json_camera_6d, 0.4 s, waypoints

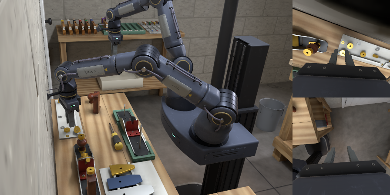R -183 -248 1683, -6 88 47, -30 -46 83, 40. L -311 101 1213, -5 88 47, -52 -43 74, 23. Base. Camera 1612, 6 -88 -47
{"right": {"position": [-0.183, -0.248, 1.683], "rotation": [-0.951, 0.091, -0.294, -0.302, -0.460, 0.835], "gripper": 0.040}, "left": {"position": [-0.311, 0.101, 1.213], "rotation": [-0.854, 0.208, -0.476, -0.517, -0.425, 0.742], "gripper": 0.023}, "base": [0.000, 0.000, 0.000]}

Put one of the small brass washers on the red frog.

{"right": {"position": [-0.183, -0.248, 1.683], "rotation": [-0.951, 0.091, -0.294, -0.302, -0.460, 0.835], "gripper": 0.040}, "left": {"position": [-0.329, 0.123, 1.221], "rotation": [-0.950, 0.099, -0.297, -0.309, -0.460, 0.833], "gripper": 0.023}, "base": [0.000, 0.000, 0.000]}
